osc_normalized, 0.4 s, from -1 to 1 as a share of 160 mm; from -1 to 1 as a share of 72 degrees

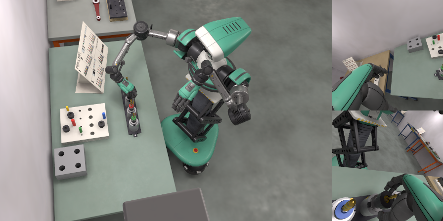R 456 -265 144, 0 0 -100, -39 92 0, 51, tips 15 14 125, 24 80 126, 6 80 125, -10 40 66, -22 39 60. L 438 153 539, 0 0 -100, -100 0 0, 96, tips 15 12 123, 21 -106 124, 4 -106 125, -13 -107 122, -28 -104 102. Base. Camera 1145 668 1834, -40 -34 -85, -74 67 8

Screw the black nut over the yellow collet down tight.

[-0.006, 0.006, 0.000, 0.000, -0.002, 0.657, -0.06, 0.000, 0.000, 0.000, 0.000, 0.000, 0.000, 0.000, 0.000, 0.000, 0.000, 0.000, 0.000, 0.000, 0.000, 0.000, 0.000, 0.000, 0.000, 0.000, 0.000, 0.000, -1.00, 0.000, 0.000, 0.000, 0.000, 0.000, 0.000, 0.000, 0.000, 0.000, 0.000, 0.000, 0.000, 0.000, 0.000, 0.000, 0.000, 0.000, 0.000]
